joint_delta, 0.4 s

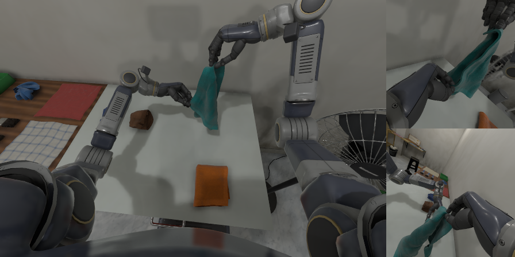R joints 11 68 -17 75 80 -101 -31, 524 -31 1165, -4 39 -92, 21 90 37, 0, tips 19 44 122, 20 61 126, 4 53 124, -13 52 121, -28 53 110. L joints 36 45 -47 74 94 -79 4, 511 58 991, -47 -74 -48, -85 53 1, 0, tips 15 -44 122, 19 -57 125, 4 -53 123, -13 -50 122, -28 -52 109. Torso joints 584. Base. Head 5 57. Camera 104 6 1432, 54 5 -84, 9 -100 0

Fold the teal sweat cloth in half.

R519470491585439529587500t499517493i500484494m500496498r500500500l500500500 L545515472567448516546500t504480491i501516494m500505498r500499500l500500500 B500500500
